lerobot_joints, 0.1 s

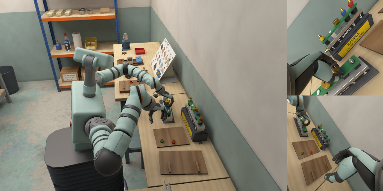R joints 95 114 -38 136 141 -95 74, 348 -272 335, 0 0 -100, 98 18 0, 42, tips 13 12 105, 18 66 105, 3 67 105. L joints 81 57 -66 108 78 -83 86, 565 126 96, -1 0 -100, -98 20 1, 15, tips 12 -26 104, 18 -54 106, 3 -53 104. Torso joints 195. Base. Camera 76 -1029 1002, 22 80 -55, 96 -27 -1
{"right_j1.pos": 94.5, "right_j2.pos": 114.2, "right_j3.pos": -37.8, "right_j4.pos": 135.7, "right_j5.pos": 140.6, "right_j6.pos": -95.5, "right_j7.pos": 74.0, "right_grip.pos": 52, "right_thumb_x.pos": 13.0, "right_thumb_y.pos": 11.9, "right_thumb_z.pos": 104.7, "right_index_x.pos": 18.3, "right_index_y.pos": 66.2, "right_index_z.pos": 105.5, "right_middle_x.pos": 3.4, "right_middle_y.pos": 66.6, "right_middle_z.pos": 105.3, "left_j1.pos": 81.1, "left_j2.pos": 57.4, "left_j3.pos": -65.7, "left_j4.pos": 107.9, "left_j5.pos": 78.3, "left_j6.pos": -83.2, "left_j7.pos": 85.6, "left_grip.pos": 19, "left_thumb_x.pos": 12.4, "left_thumb_y.pos": -25.9, "left_thumb_z.pos": 104.5, "left_index_x.pos": 17.8, "left_index_y.pos": -54.4, "left_index_z.pos": 105.8, "left_middle_x.pos": 3.3, "left_middle_y.pos": -53.2, "left_middle_z.pos": 104.4, "t1.pos": 195.0, "forward.pos": 0.0, "left.pos": 0.0, "turn_left.pos": 0.0}

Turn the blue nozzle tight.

{"right_j1.pos": 94.5, "right_j2.pos": 114.2, "right_j3.pos": -37.9, "right_j4.pos": 135.6, "right_j5.pos": 140.6, "right_j6.pos": -95.5, "right_j7.pos": 74.0, "right_grip.pos": 53, "right_thumb_x.pos": 13.2, "right_thumb_y.pos": 11.1, "right_thumb_z.pos": 104.6, "right_index_x.pos": 18.3, "right_index_y.pos": 66.3, "right_index_z.pos": 105.5, "right_middle_x.pos": 3.4, "right_middle_y.pos": 67.0, "right_middle_z.pos": 105.4, "left_j1.pos": 77.4, "left_j2.pos": 59.9, "left_j3.pos": -61.4, "left_j4.pos": 103.1, "left_j5.pos": 88.6, "left_j6.pos": -67.5, "left_j7.pos": 44.3, "left_grip.pos": 1, "left_thumb_x.pos": 14.0, "left_thumb_y.pos": -36.8, "left_thumb_z.pos": 101.5, "left_index_x.pos": 17.1, "left_index_y.pos": -44.9, "left_index_z.pos": 103.4, "left_middle_x.pos": 3.3, "left_middle_y.pos": -52.7, "left_middle_z.pos": 103.9, "t1.pos": 194.9, "forward.pos": 0.0, "left.pos": 0.0, "turn_left.pos": 0.0}
